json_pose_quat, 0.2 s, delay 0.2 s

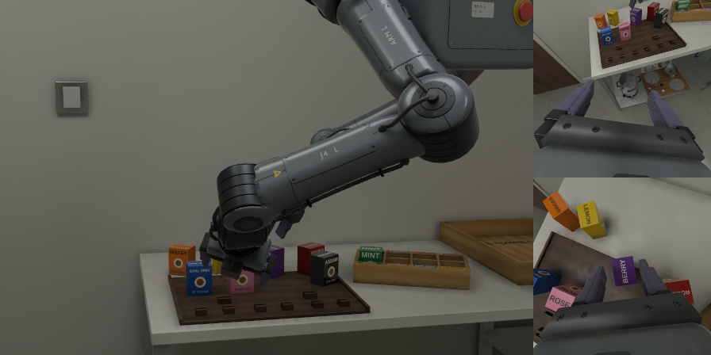R 601 -5 115, 53 11 -84, 22 -98 1, 59. L 146 357 199, 74 -37 -56, -59 -75 -30, 94. Base. Camera -947 981 568, 84 -52 -17, -53 -85 1
{"right": {"position": [0.601, -0.005, 0.115], "rotation": [0.028, -0.954, -0.108, -0.278], "gripper": 0.059}, "left": {"position": [0.146, 0.357, 0.199], "rotation": [0.023, 0.808, -0.354, 0.470], "gripper": 0.094}, "base": [0.000, 0.000, 0.000]}

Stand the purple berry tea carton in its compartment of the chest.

{"right": {"position": [0.601, -0.006, 0.097], "rotation": [0.032, -0.954, -0.106, -0.279]}}
